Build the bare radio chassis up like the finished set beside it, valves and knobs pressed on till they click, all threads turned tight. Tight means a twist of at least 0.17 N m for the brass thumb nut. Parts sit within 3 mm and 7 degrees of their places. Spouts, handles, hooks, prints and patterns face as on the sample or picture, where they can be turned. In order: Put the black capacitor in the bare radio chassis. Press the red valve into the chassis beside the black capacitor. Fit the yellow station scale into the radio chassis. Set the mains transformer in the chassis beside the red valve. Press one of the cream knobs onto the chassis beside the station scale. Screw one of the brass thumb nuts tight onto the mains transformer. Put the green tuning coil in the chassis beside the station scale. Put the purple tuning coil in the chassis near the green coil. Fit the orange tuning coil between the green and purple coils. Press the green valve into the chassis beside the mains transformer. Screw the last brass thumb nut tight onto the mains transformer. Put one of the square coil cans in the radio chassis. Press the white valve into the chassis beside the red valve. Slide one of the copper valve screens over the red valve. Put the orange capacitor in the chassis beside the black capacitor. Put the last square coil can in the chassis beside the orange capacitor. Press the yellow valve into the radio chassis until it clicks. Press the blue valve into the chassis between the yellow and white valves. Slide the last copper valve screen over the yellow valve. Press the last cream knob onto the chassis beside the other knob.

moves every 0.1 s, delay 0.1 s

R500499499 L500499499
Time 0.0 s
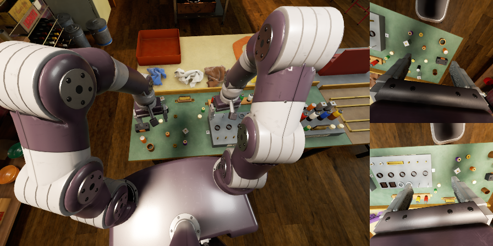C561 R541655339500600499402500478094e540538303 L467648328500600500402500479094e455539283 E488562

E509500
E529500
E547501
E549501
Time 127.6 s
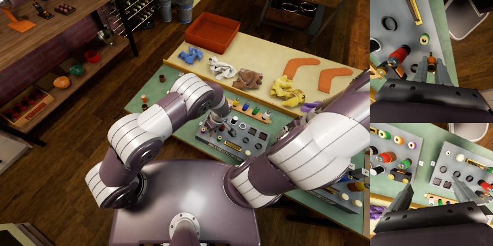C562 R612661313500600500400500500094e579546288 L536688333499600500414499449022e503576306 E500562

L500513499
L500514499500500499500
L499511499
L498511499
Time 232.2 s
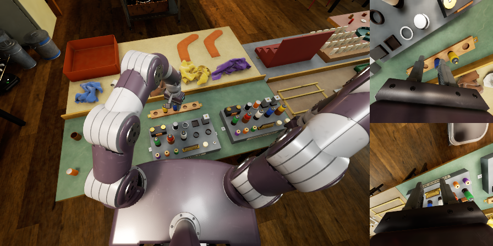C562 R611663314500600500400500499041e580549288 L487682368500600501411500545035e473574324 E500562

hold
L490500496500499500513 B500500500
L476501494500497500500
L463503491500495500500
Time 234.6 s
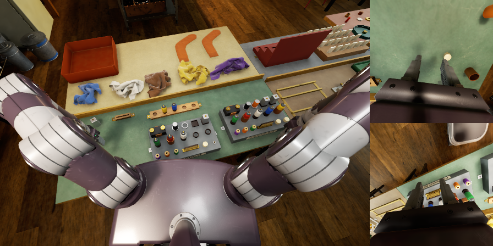C562 R611663314500600500400500499041e580549289 L382693315501600501400501493048e402572296 E500562

L463505458499493501500
L464505457499493501500
L466505457500492501500
L470504460500493501500
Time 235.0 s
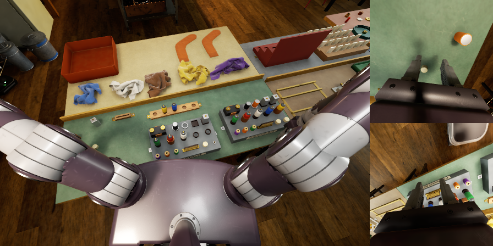C562 R611663314500600500400500499041e580549289 L367695297501600501402501482048e393576284 E500562

L474503465499494501500
L480502474499496501500
L486501483499497501500
L494500491
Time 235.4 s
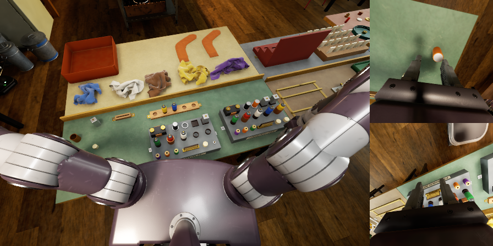C562 R611663315500600500400500499041e580549289 L357697284500600501403500474048e388579276 E500562

hold
hold
hold
L500500500
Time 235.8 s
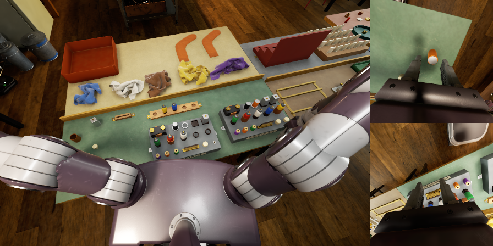C562 R611663314500600500400500499041e580549289 L355697283500600500404500473048e388579275 E500562

L499501500
L498506502
L496512504
L497518503
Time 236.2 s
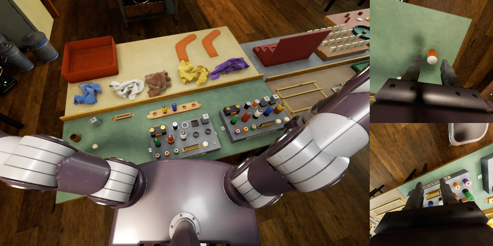C562 R611663314500600500400500499041e580549289 L355699283500600500404500473048e387582276 E500562

L499521501
L500517500
L500511500
L501505500
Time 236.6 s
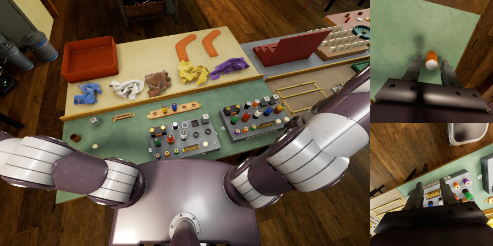C562 R611663314500600500400500499041e581549289 L354707284500600500404500473048e385589277 E500562

L501501500
hold
L500499499500500500460
L501499499500500500460
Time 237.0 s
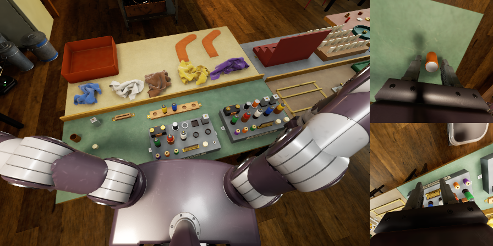C562 R611663314500600500400500499041e580549289 L354708284500600500404500473043e384589277 E500562

L501499500500500500472
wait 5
L501499500
hold
hold
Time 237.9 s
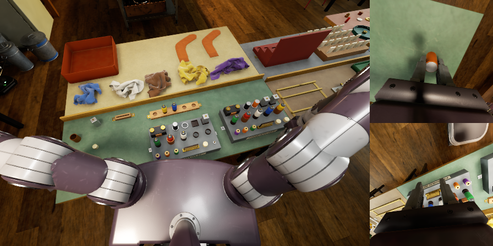C562 R611663314500600500400500499041e580549289 L354708284500600500404500473028e384589277 E500562

hold
L502489502
L505480506
L511480514
L517485523
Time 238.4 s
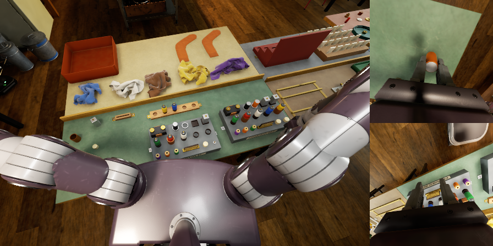C562 R611663314500600500400500499041e581549289 L356703286500600500404499473028e387583279 E500562

L523489533
L528491541
L531491544
L533491544
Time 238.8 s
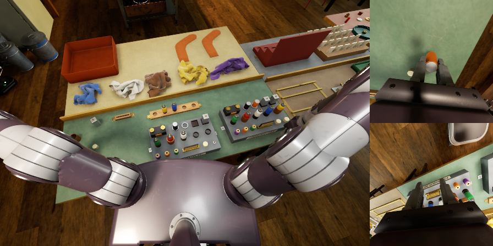C562 R611663314500600500400500499041e580549289 L366698301499600499404499473028e395578291 E500562

L535491542
L537491540
L539491537
L541491536
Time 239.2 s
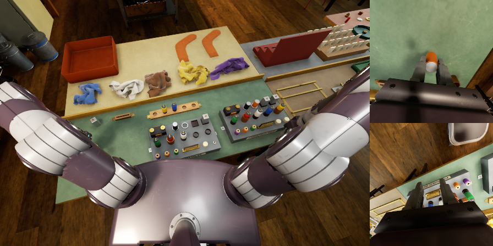C562 R611663314500600500400500499041e580549289 L381694319499600499404499473028e405574302 E500562

L543491534
L545491532
L546491530
L547491528
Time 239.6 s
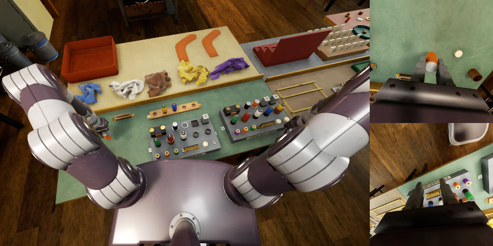C562 R611663314500600500400500499041e580549289 L400691334499600499404499473028e419570311 E500562

L548491525
L549491523
L550491521
L552491519
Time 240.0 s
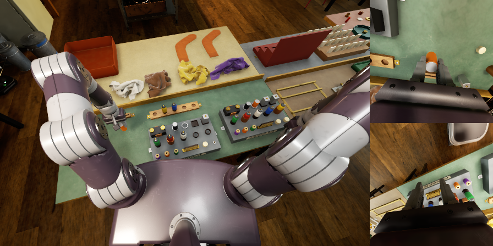C562 R611663314500600500400500499041e580549289 L421687345499600499404499473028e434567317 E500562

L553491516
L553491513
L553491512
L553491511
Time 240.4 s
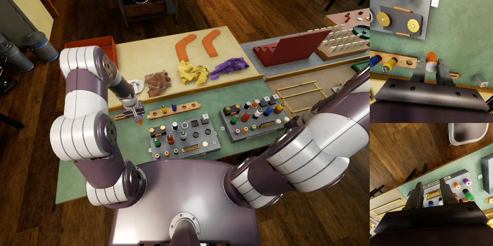C562 R611663314500600500400500499041e580549289 L444683352499600500404499473028e449565319 E500562

L554492508
L555492504
L554491501
L554491498
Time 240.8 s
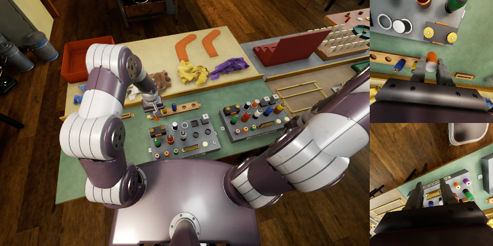C562 R611663314500600500400500499041e580549289 L468680355499600500404499473028e463564318 E500562

L552494496
L548497494
L538499493
L528503493
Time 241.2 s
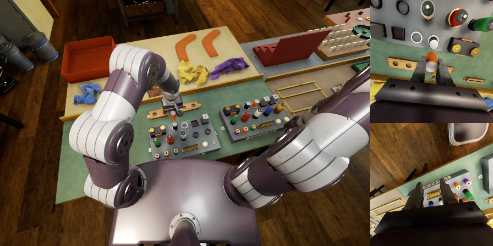C562 R611663314500600500400500499041e579549289 L489678353499600500404499473028e475565316 E500562

L521511494
L517519495
L513519496
L509515496
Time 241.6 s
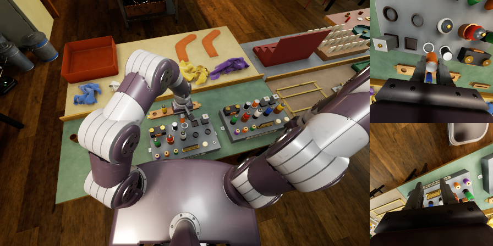C562 R611663314500600500400500499041e580549289 L498684351499600499404499473028e481570317 E500562

L505507497
L501501498
hold
hold
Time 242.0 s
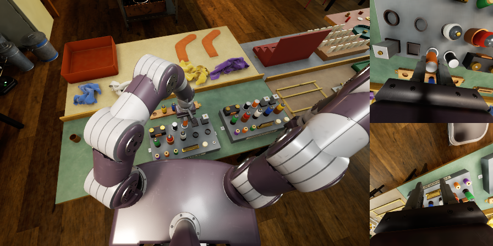C562 R611663314500600500400500499041e579549289 L500687350500600500404500473028e482572317 E500562

hold
hold
L499499499
L498499498
hold
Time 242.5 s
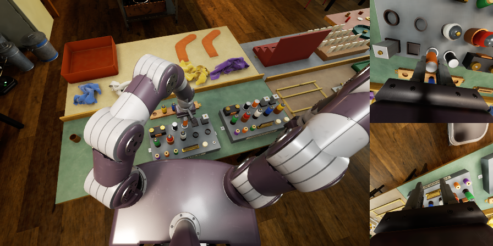C562 R611663314500600500400500499041e579549289 L500687350500600500404500473028e482572317 E500562

hold
hold
L499506499501500500500
L498513499
L498513498
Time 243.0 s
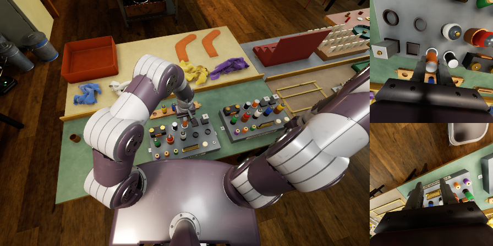C562 R611663314500600500400500499041e580549289 L500689350500600500404500473028e482574318 E500562

L498510498
L499508499
L499508499
L499511499
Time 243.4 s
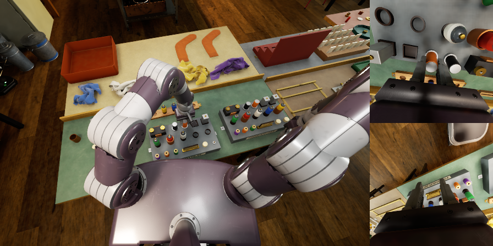C562 R611663314500600500400500499041e580549289 L500693350500600500404500473028e483576319 E500562

L499514499
L499516499
L499516499
L499517499
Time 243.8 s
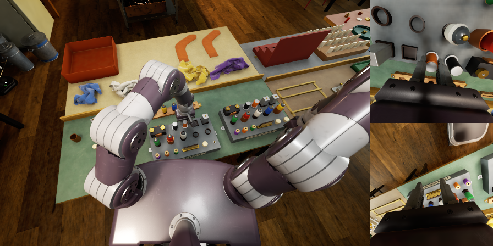C562 R611663315500600500400500499041e580549290 L500695351500600501404500473028e483578321 E500562

hold
L499515498499500500500
hold
L499514498
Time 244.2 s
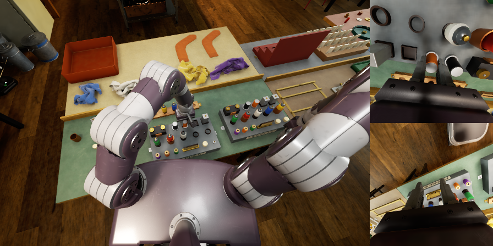C562 R611663315500600500400500499041e580549290 L500695351500600502404500474028e484578321 E500562

L499510499
L499506499
L499502499
L499500499499500500511
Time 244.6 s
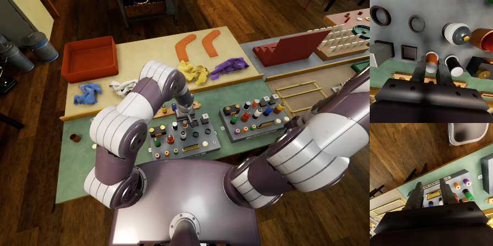C562 R611663314500600500400500499041e580549289 L500695350500600501404500474028e483578320 E500562

L499499499
hold
hold
hold
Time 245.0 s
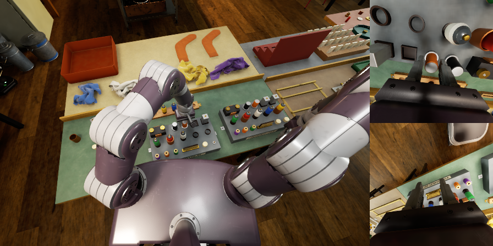C562 R611663314500600500400500499041e579549289 L500695350500600501404500474039e483578320 E500562

hold
L499489499
L499479499
L495474499
L490473499500499500511
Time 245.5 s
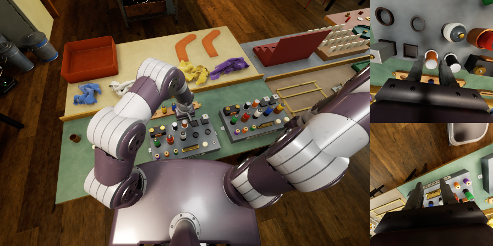C562 R611663314500600500400500499041e579549289 L499689350500600501404500474039e481572317 E500562

L481481501500498500500
L471491501499498500500
L460498502499497500500
L452502503500496501500
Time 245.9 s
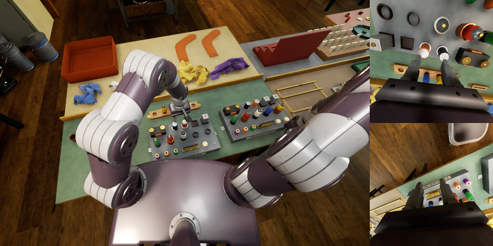C562 R611663314500600500400500499041e579549289 L490682350500600500404500471050e473567317 E500562

L448503503500495501500
L447504502500495500500
L446505502500496500500
L447505503500496501500
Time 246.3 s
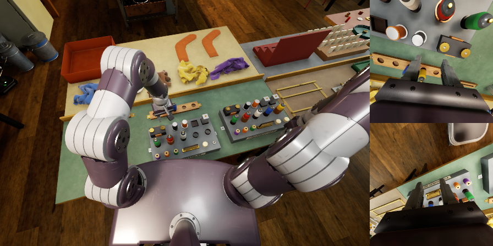C562 R611663314500600500400500499041e580549289 L468684352501600500407501464050e459567320 E500562

L447505503500496501500
L447505503501496501500
L446505503501495501500
L446505503500495501500
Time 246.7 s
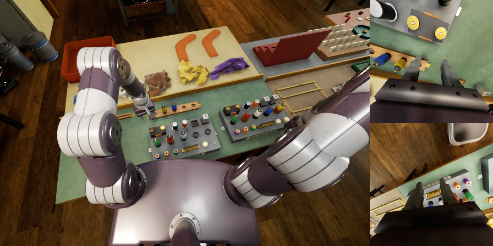C562 R611663314500600500400500499041e580549289 L445686353501600500409501459050e445569321 E500562

L446505503500496501500
L447505502500496501500
L446505503500495501500
L447505503500495501500
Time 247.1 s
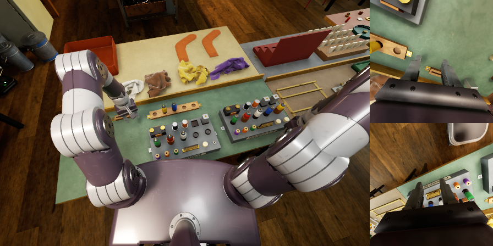C562 R611663314500600500400500499041e580549289 L422689355501600500412501452050e430573321 E500562

L447505503500496501500
L446505503500496501500
L447506503500495501500
L447506503501495502500
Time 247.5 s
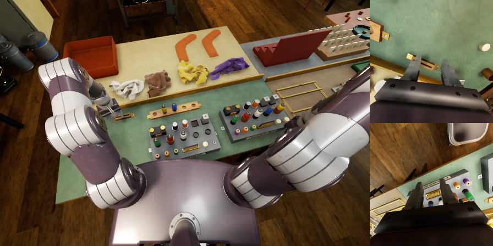C562 R611663314500600500400500499041e580549289 L399691357501600499415501447050e417580320 E500562

L447505503501496502500
L448505503500496501500
L453504502500496501500
L460504502500496501500
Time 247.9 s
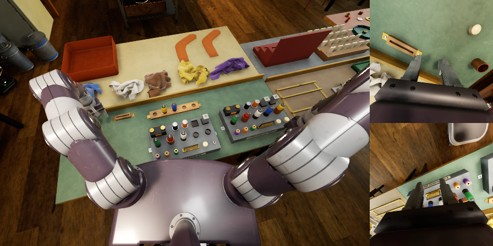C562 R611663314500600500400500499041e580549289 L377693358501600499419500441050e406590319 E500562

L470503502
L481502501501499501500
L491500500501499501500
hold
